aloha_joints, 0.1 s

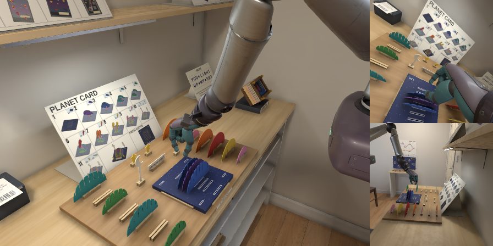R joints -47 64 -39 113 -23 -24 68, 532 85 165, 2 1 -100, 99 -13 2, 11, tips 15 29 124, 15 65 126, 6 44 73, -10 39 64, -22 40 57. Torso joints 886. Base. Camera 151 656 632, 48 -74 -48, -84 -55 1
[-0.824, 1.116, -0.680, 1.981, -0.395, -0.420, 1.193, 0.12, 0.015, 0.029, 0.124, 0.015, 0.065, 0.126, 0.006, 0.044, 0.073, -0.010, 0.039, 0.064, -0.022, 0.040, 0.057, 0.886, 0.000, 0.000, 0.000]

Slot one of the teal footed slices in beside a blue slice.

[-1.039, 1.171, -0.705, 1.903, -0.247, -0.288, 1.251, 0.11, 0.015, 0.029, 0.124, 0.015, 0.065, 0.126, 0.006, 0.044, 0.074, -0.010, 0.040, 0.065, -0.022, 0.040, 0.058, 0.887, 0.000, 0.000, 0.000]
